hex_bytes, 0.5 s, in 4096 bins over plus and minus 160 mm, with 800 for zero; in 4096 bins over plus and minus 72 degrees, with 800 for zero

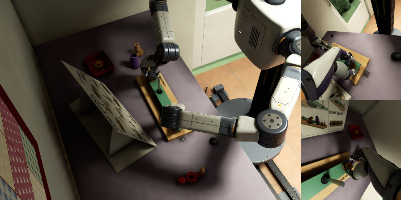R -64 1172 1026, 12 99 9, -85 5 52, 18, tips 15 30 124, 25 63 125, 6 63 125, -10 43 56, -22 42 51. L 43 1181 773, 0 100 1, -16 1 -99, 19, tips 15 -30 124, 24 -63 126, 6 -64 125, -10 -43 56, -22 -42 51. Base. Camera 1252, -5 80 60, 100 6 0

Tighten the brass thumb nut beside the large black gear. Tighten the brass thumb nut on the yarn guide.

80080A7FB7F27FB7B9A837EC64C88381590B8378029188508027EF81D7FB7F380D7FC8008008028017ADA537E09698568216E083380072682880281081C800800800800800800
